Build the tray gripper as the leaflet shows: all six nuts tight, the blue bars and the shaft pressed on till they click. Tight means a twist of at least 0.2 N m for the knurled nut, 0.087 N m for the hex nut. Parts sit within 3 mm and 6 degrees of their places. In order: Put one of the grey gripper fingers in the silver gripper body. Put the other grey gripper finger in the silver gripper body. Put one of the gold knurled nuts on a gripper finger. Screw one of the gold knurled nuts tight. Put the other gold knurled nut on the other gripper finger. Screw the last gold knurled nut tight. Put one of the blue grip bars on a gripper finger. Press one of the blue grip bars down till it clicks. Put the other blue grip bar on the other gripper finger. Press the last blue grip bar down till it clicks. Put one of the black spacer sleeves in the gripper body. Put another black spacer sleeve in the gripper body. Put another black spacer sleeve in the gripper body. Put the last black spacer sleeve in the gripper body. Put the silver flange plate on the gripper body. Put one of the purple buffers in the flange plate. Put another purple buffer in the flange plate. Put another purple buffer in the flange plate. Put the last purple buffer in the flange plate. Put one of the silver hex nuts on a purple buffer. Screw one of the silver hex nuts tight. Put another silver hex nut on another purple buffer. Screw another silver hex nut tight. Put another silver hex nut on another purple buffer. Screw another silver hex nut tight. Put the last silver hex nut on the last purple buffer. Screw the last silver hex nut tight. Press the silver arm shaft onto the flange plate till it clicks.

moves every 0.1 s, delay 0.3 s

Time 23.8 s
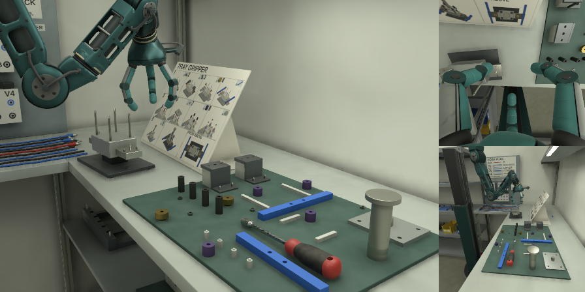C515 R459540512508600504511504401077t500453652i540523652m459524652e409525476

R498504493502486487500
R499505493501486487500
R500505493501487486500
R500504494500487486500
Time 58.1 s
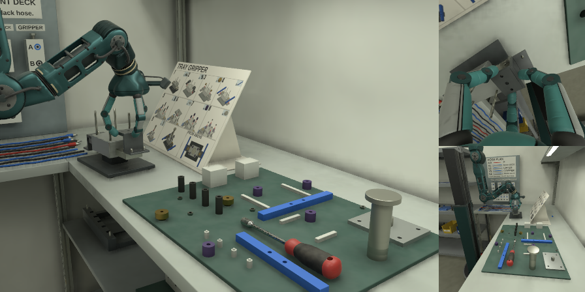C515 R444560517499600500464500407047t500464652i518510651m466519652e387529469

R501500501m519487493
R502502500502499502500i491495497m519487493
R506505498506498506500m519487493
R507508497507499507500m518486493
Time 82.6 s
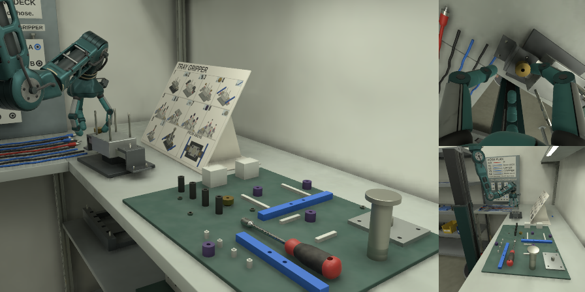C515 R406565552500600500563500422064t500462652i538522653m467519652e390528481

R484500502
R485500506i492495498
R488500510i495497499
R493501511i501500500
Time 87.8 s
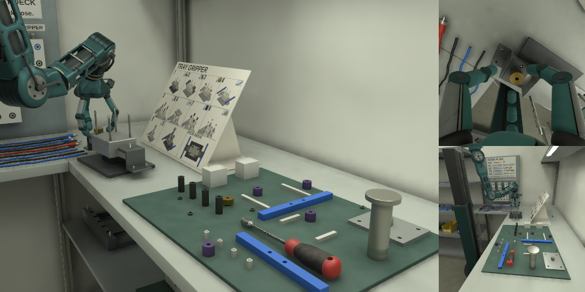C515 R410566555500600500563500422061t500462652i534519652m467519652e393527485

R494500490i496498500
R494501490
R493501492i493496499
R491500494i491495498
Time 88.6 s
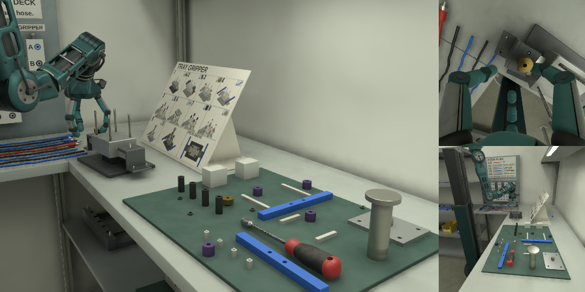C515 R404565550500600500562500421064t500462652i539522653m467519652e389528479

R488500509i496497499
R493500510i502501501
R498500511i505503501
R502500512i506503501
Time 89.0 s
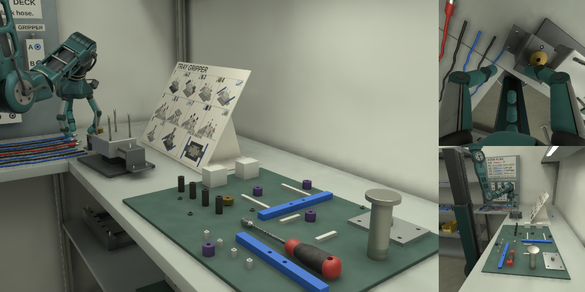C515 R399565550500600500562500421056t500462652i528516651m467519652e387528478

R506500511
R509500509
R512500506i503502501
R514500504i505503502
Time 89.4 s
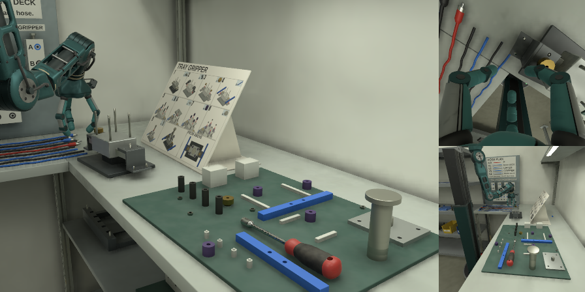C515 R397565555500600500562500422058t500462652i531518652m467519652e388528482

R514501501i506503502
R512501497i507504502
R510501494i508504502
R509501492i508505501
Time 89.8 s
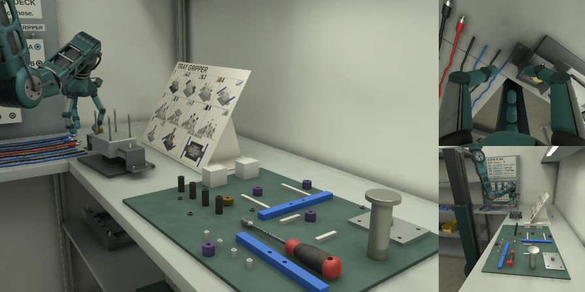C515 R401565558500600500562500422057t500462652i529517651m467519652e390527485

R508501488i508505501
R506501486
R503500486
R499500488i498499500
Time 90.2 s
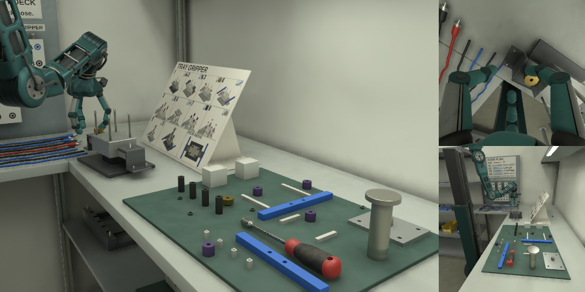C515 R405565558500600501563501422061t500462652i534519653m467519652e391527486

R497500491i497498500
R495501492i495497499
R494501493i493496499
R492500495i492495499
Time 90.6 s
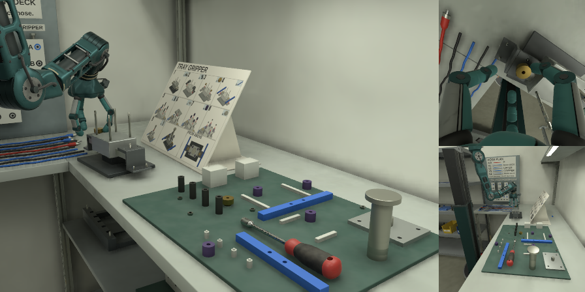C515 R406565553500600500562501422065t500462652i540523653m467519652e390527482

R489499497i491495499
R486499499i490494498
R484500503i490494498
R485500506i491495498
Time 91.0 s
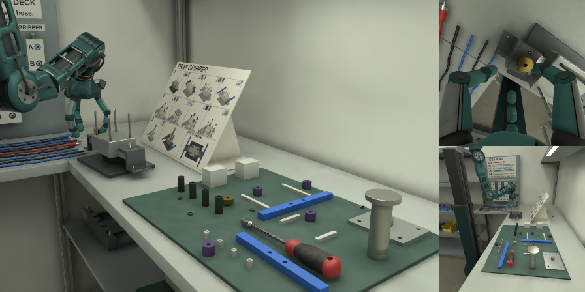C515 R404565550500600500562500421065t500462652i539523653m467519652e389528479

R488500510
R492500512i499500500
R498500512i504502501
R502500511
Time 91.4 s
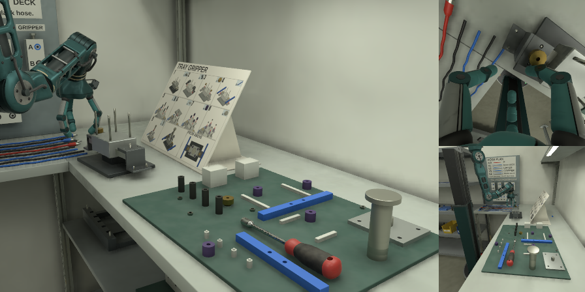C515 R399565550500600500562500421058t500462652i530517652m467519652e387528478

R506499511i504502501
R509499509
R512500506i503502500
R514501504i505503501
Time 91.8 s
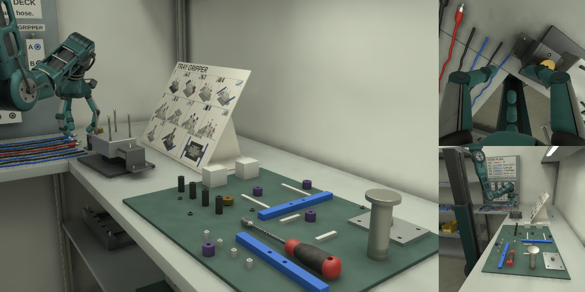C515 R397565555500600500562500422058t500462652i531518652m467519652e388528482

R514501501
R512501498i507504502
R510501495i508505502
R509501492
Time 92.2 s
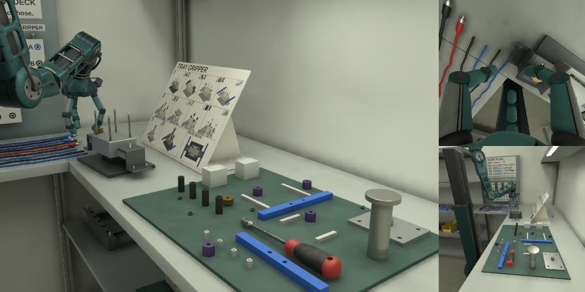C515 R401565558500600500562500422057t500462652i529517651m467519652e390527485

R507501488i508504501
R505501486
R502500487
R499500488i497498499
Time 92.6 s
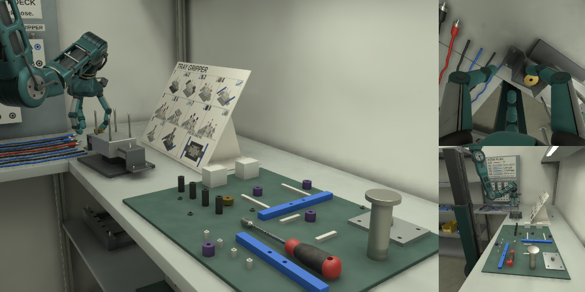C515 R405565558500600501563501422061t500462652i535520653m467519652e391527486

R497500491i496498499
R496500492i494497499
R494500493i492496499
R492500495i491495499
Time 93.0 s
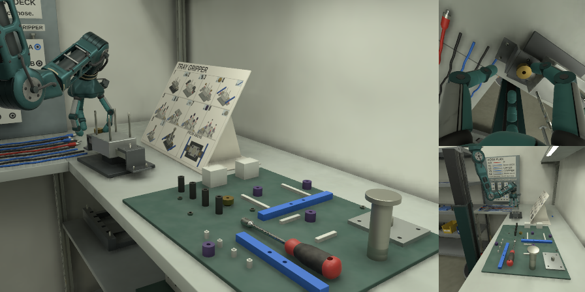C515 R406565553500600500562500422065t500462652i540523653m467519652e390527482

R488500497i491495499
R486500499i490494499
R484500503i489494498
R485500507i491495498
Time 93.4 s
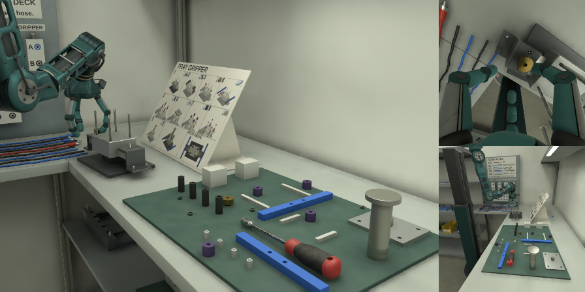C515 R404565550500600500562500421065t500462652i539523653m467519652e389528479

R488500510
R492500511i501500500
R498499512i504503501
R502499511i505503501
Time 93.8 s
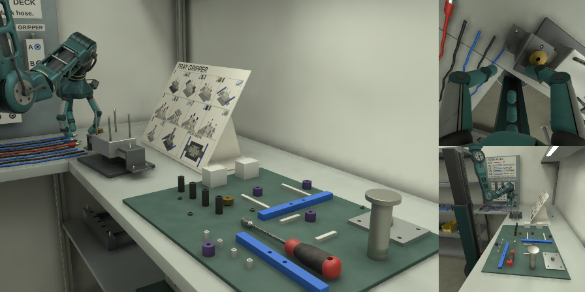C515 R399565550500600500562500421057t500462652i529517651m467519652e387528478

R506500510
R509500509
R512500507i502501501
R514501504i504502501
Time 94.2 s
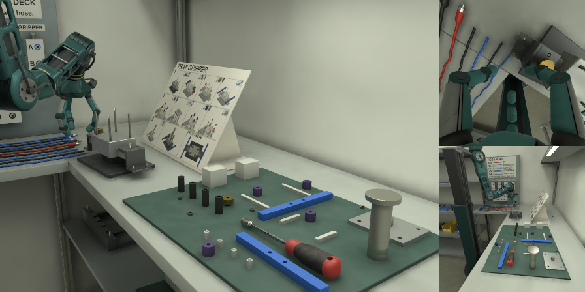C515 R397565555500600500562500422059t500462652i531518652m467519652e388528482

R513501501i505503501
R511501498i507504501
R510501495i508505502
R510500492i509505502
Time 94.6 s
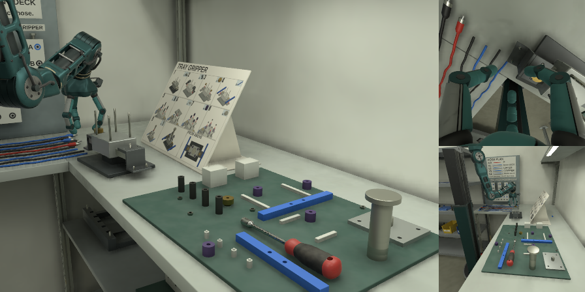C515 R401565558500600500562500422057t500462652i529517651m467519652e390527485

R508501488i509505502
R507501486i507504501
R510500490
R513500497i499499500
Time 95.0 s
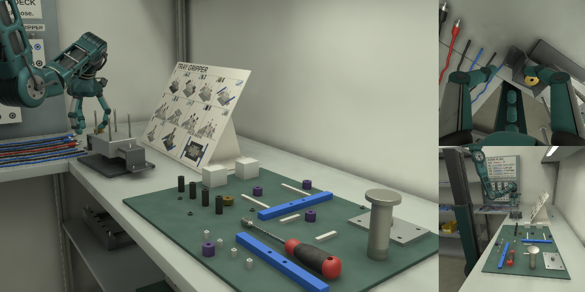C515 R405565558500600501563501422059t500462652i532518652m467519652e391527486

R510500502i496498499
Ri495497499
hold
hold
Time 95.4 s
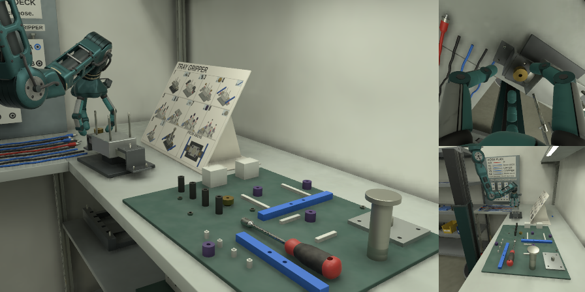C515 R409565555499600500562501422064t500462652i539522653m467519652e392527484

hold
hold
R494500499
R489500498
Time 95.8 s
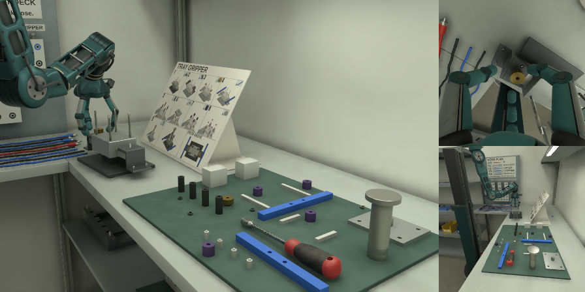C515 R410565555500600500562500422061t500462652i534520652m467519652e392527485

R490500494
R493500491
R495500490i496498500
R494500490i494497499
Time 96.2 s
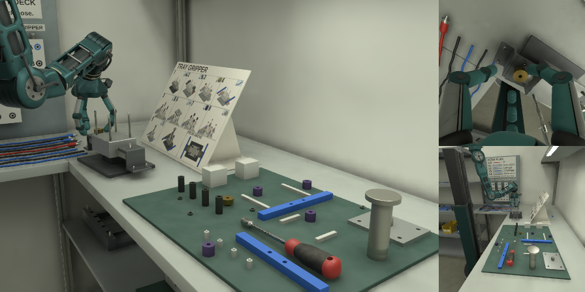C515 R408565555500600500562500422061t500462652i534520652m467519652e391527484

R493500492i492496499
R491501494i491495498
R488500497i490494498
R485500499i489494498
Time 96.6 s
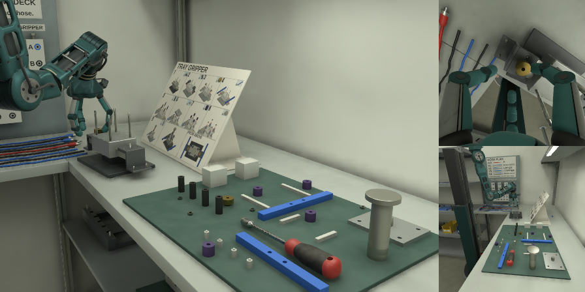C515 R406565552500600500562500422065t500462652i539522653m467519652e390528481

R484500503i489493498
R485500506i492495498
R488500509i496498499
R493500511i503502501
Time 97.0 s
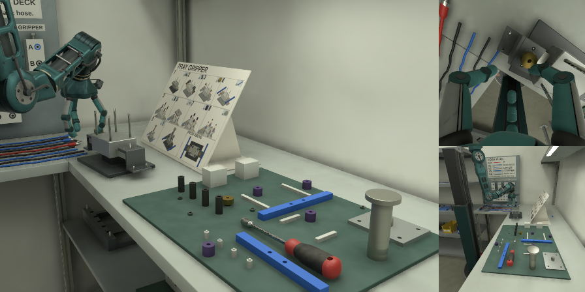C515 R402565549500600500561500421061t500462652i535520652m467519652e388528478

R498500512i505503502
R502500511i506503501
R506500510
R510500509i502501500
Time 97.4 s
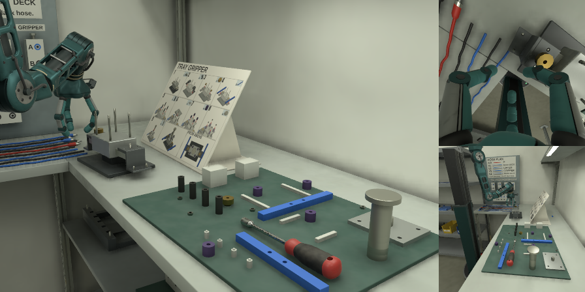C515 R397565553500600500562500422056t500462652i527516651m467519652e388528479

R512500507
R514500504i504502501
R513501500
R511501497i506503502
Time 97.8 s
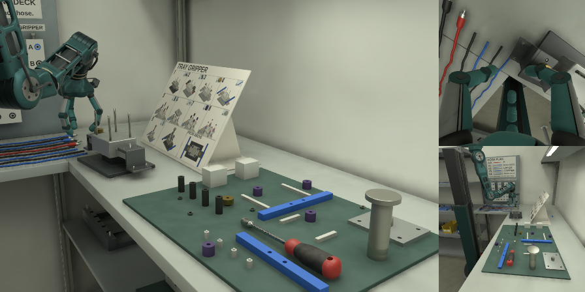C515 R399565557500600500562500422058t500462652i530517651m467519652e389527484

R510501495i508504502
R509501492i509505502
R508501488i509505502
R506501485i507504501
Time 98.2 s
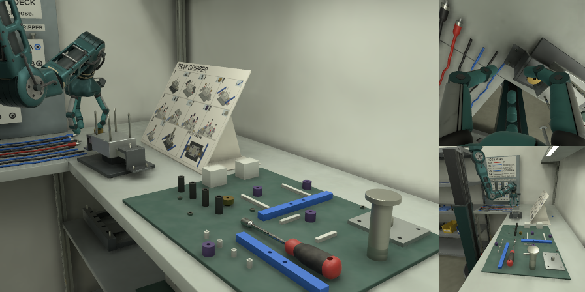C515 R403565559500600500562501422057t500462652i528516651m467519652e391527486

R503500486
R499500488i499499500
R497500491i497498500
R495500492i496497500
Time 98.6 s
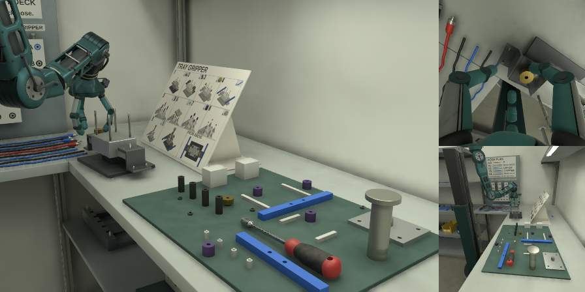C515 R406565556500600500562500422065t500462652i539522654m467519652e391527484

R493500494i494496499
R492500495i493496499
R489500497i492495498
R486500499i490494498
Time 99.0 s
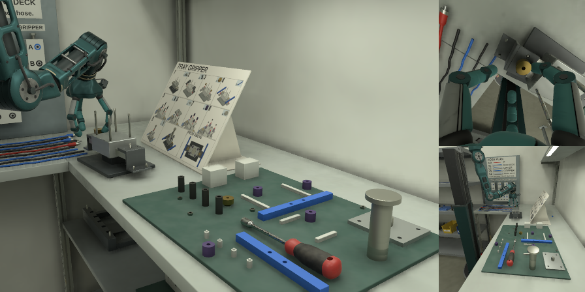C515 R406565551500600500562500421065t500462652i540523654m467519652e390528480

R484500503i489494498
R485499506i490494498
R488500510
R492500512i500500501
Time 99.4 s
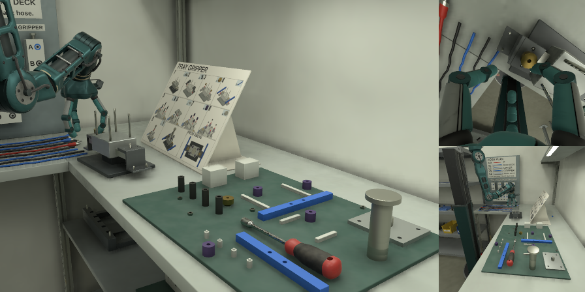C515 R402565549500600500561500421064t500462652i538522653m467519652e388528478

R498500512i504502501
R502500511
R506500510i503502500
R509499509
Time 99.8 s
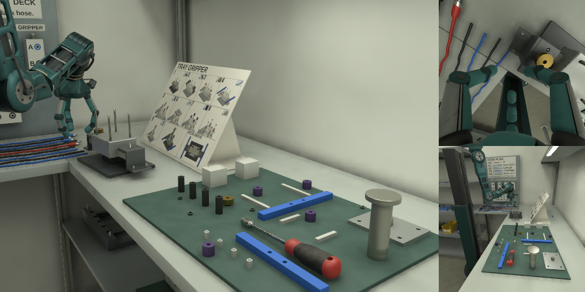C515 R397565553500600500562500421057t500462652i528516651m467519652e388528479

R512500507
R514501504i504502501
R513501501
R511501498i506504502
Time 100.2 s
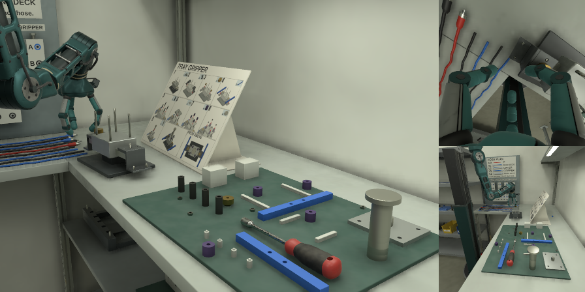C515 R399565557500600500562500422058t500462652i530517652m467519652e389527484

R510500495i508505502
R509500492i509505502
R508501488i509505501
R507501486
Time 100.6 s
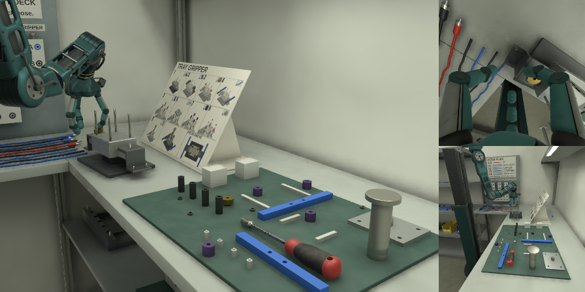C515 R403565559500600500562501422057t500462652i528516651m467519652e391527486

R509500491
R512500498i499499500
R510500502i496498500
Ri495497500
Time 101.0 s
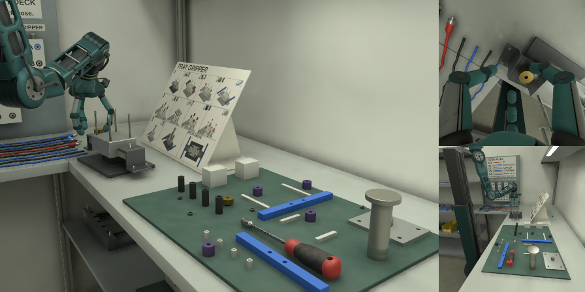C515 R406565556500600500562500422064t500462652i539522653m467519652e391527484

hold
hold
hold
hold
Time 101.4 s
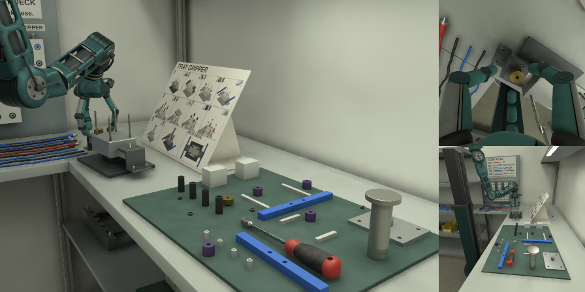C515 R410565555499600500562500422062t500462652i536521653m467519652e392527485

R494500499
R489500498500499500500
R489500495
R493500491
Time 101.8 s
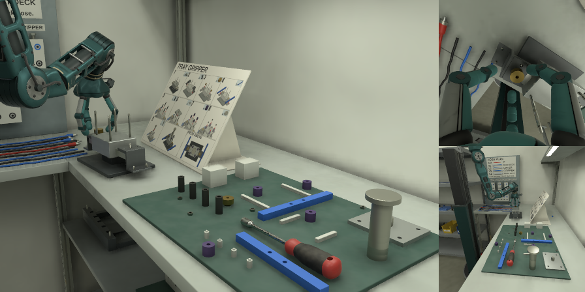C515 R410565555500600500562500422060t500462652i533519653m467519652e392527485

R495500489i496498499
R494501490
R492501492i493496498
R490500494i491495498
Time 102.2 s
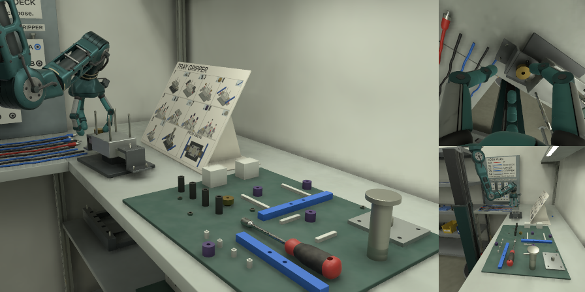C515 R407565553500600500563500422064t500462652i538522654m467519652e391527482

R488500497i490494497
R486500499i489494497
R484500503i489493497
R485500506i492495498
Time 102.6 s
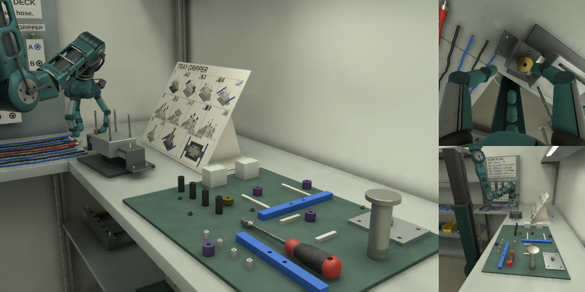C515 R404565550500600500562500422065t500462652i539522653m467519652e389528479

R489500508i498499500
R493500510i504502502
R498500512i506503502
R502500512
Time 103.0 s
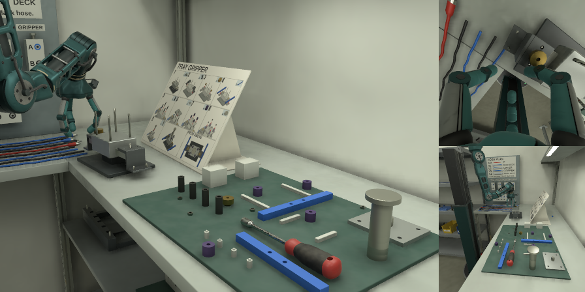C515 R398565550500600500563500422056t500462652i528516650m467519652e387528478

R506500510
R509500509
R512500506
R513500504i502501501
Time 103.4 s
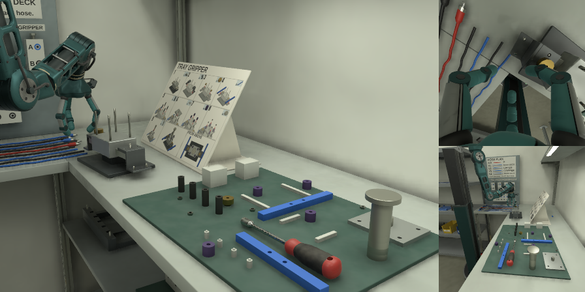C515 R397565555500600500563500422059t500462652i532518652m467519652e388528482

R512500501i503502501
R511501498i506504502
R511501495i508505502
R510501492i510506502
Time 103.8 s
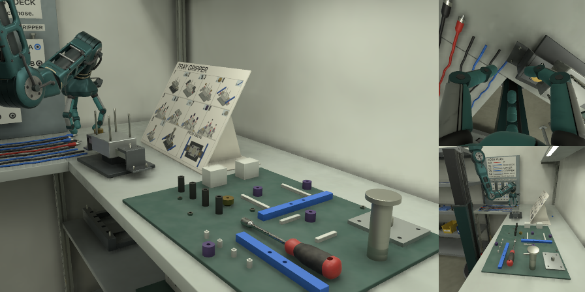C515 R401565558500600500563500422057t500462652i529517651m467519652e390527485

R509501489i511506502
R508501485i511506502
R511500489
R513500496
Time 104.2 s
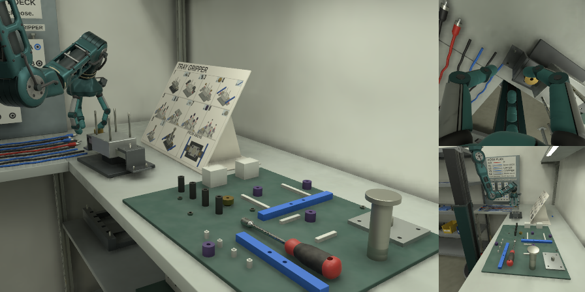C515 R404565559500600501564501423057t500462652i529516652m467519652e391527486

R509500502i496498499
Ri495497499
Ri495497499
hold
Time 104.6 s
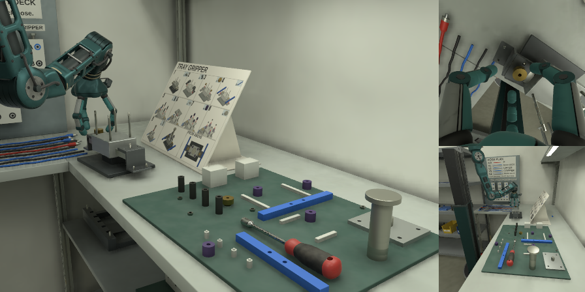C515 R409565554499600500563501422065t500462652i539523654m467519652e392527485

hold
hold
hold
R500500500
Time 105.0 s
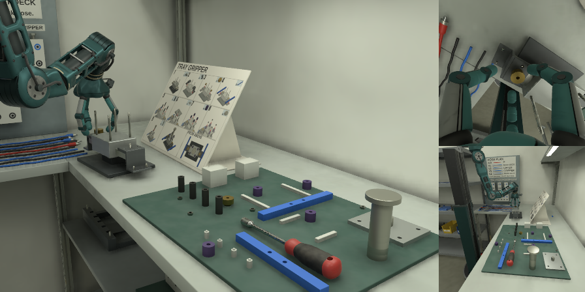C515 R410565555500600500563500422061t500462652i534520653m467519652e392527485

hold
hold
R503500500t500505500i495497500m505497500
R505501501t500511500i490494500m509495500
